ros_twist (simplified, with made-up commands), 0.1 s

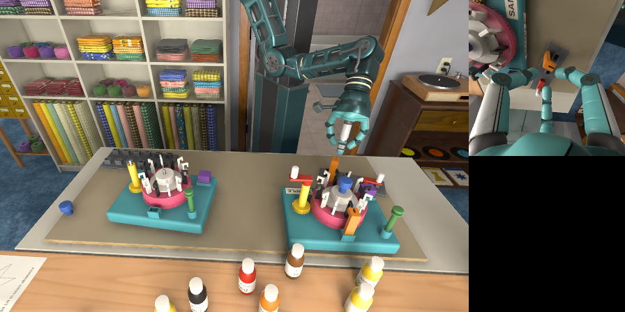R 11 456 158, -2 2 -100, -82 -57 0, 33, tips 0 -25 152, 22 12 152, -21 12 152. Base. Camera 570 830 559, -39 -70 -59, -87 49 0

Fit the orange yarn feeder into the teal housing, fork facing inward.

twist: {linear: {x: 0.001, y: -0.006, z: -0.076}, angular: {x: -0.05, y: 0.00, z: 0.04}}
gripper: {position: 0.033}
thumb: {thumb_x: 0.000, thumb_y: 0.000, thumb_z: 0.000}
index: {index_x: 0.000, index_y: 0.000, index_z: 0.000}
middle: {middle_x: 0.000, middle_y: 0.000, middle_z: 0.000}
cmd_vel: {linear: {x: 0.000, y: 0.000}, angular: {z: 0.00}}
